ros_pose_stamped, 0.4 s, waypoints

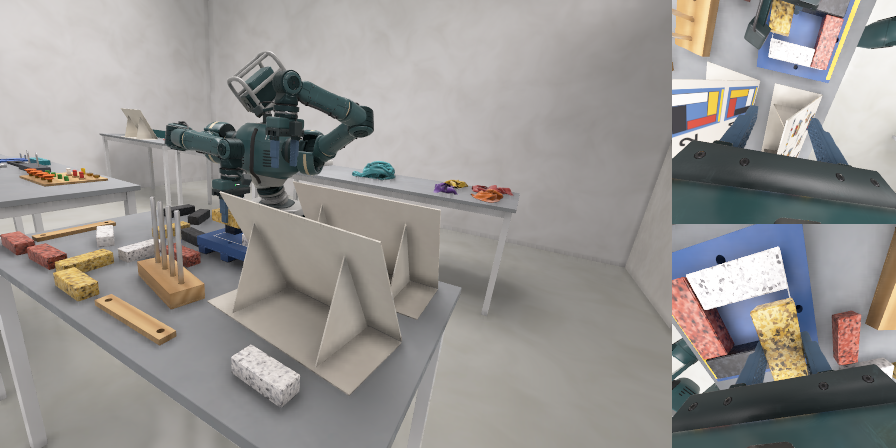R 472 107 127, 1 0 -100, 96 -27 1, 45. L 480 283 315, 0 0 -100, -96 26 0, 70. Base. Camera 1346 663 432, -93 -23 -29, -27 96 8
right_pose: {position: {x: 0.4719, y: 0.1073, z: 0.1268}, orientation: {x: 0.796, y: 0.605, z: 0.005, w: 0.002}}
right_gripper: {position: 0.0449}
left_pose: {position: {x: 0.4795, y: 0.2825, z: 0.3151}, orientation: {x: -0.606, y: 0.795, z: 0.000, w: 0.001}}
left_gripper: {position: 0.0699}
base: {forward: 0.0000, left: 0.0000, turn_left: 0.000}

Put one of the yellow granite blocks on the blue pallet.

right_pose: {position: {x: 0.4746, y: 0.1096, z: 0.1271}, orientation: {x: 0.796, y: 0.605, z: 0.007, w: 0.004}}
right_gripper: {position: 0.0349}
left_pose: {position: {x: 0.4792, y: 0.2827, z: 0.3153}, orientation: {x: -0.606, y: 0.795, z: 0.000, w: 0.001}}
base: {forward: 0.0003, left: -0.0005, turn_left: 0.000}
